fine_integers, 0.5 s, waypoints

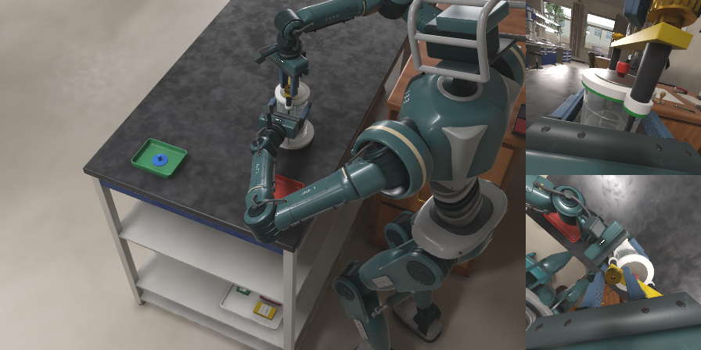R 459 104 256, 0 -1 -100, 98 -19 0, 34. L 490 54 148, 34 -94 1, -94 -34 0, 89. Base. Camera -422 1081 1415, 47 -46 -76, -72 -69 -3
45917,10433,25565,24254,19909,-92,3417,48978,5391,14821,14469,-10172,14634,8891,0,0,0

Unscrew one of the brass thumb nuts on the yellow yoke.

45960,10427,25595,31190,3044,-84,3417,48941,5426,14816,14485,-10217,14595,8000,-5,-9,-1
